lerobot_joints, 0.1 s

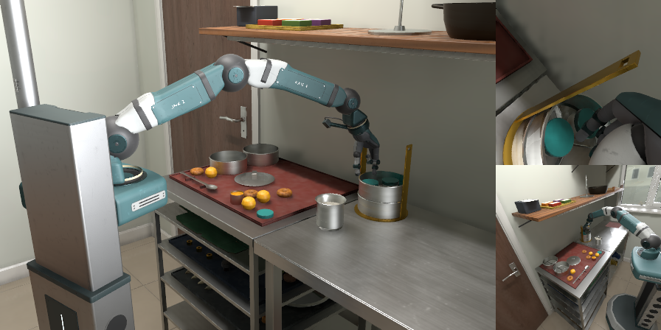R joints 37 58 54 39 -23, 646 -434 140, -22 -13 -97, 94 -31 -18, 40, tips 15 9 124, 15 85 126, 7 43 74. Torso joints 732. Base. Camera -692 -980 636, 76 57 -32, 59 -80 -2
{"j1.pos": 36.5, "j2.pos": 58.1, "j3.pos": 54.1, "j4.pos": 39.3, "j5.pos": -22.9, "grip.pos": 42, "thumb_x.pos": 15.4, "thumb_y.pos": 8.8, "thumb_z.pos": 124.2, "index_x.pos": 15.4, "index_y.pos": 85.2, "index_z.pos": 125.5, "middle_x.pos": 6.6, "middle_y.pos": 43.1, "middle_z.pos": 73.7, "t1.pos": 732.4, "forward.pos": 0.0, "left.pos": 0.0, "turn_left.pos": 0.0}

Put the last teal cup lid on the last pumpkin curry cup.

{"j1.pos": 37.2, "j2.pos": 46.7, "j3.pos": 74.9, "j4.pos": 28.3, "j5.pos": -18.6, "grip.pos": 43, "thumb_x.pos": 15.6, "thumb_y.pos": 8.4, "thumb_z.pos": 124.2, "index_x.pos": 15.4, "index_y.pos": 85.5, "index_z.pos": 125.5, "middle_x.pos": 6.7, "middle_y.pos": 43.1, "middle_z.pos": 73.8, "t1.pos": 732.4, "forward.pos": 0.0, "left.pos": 0.0, "turn_left.pos": 0.0}
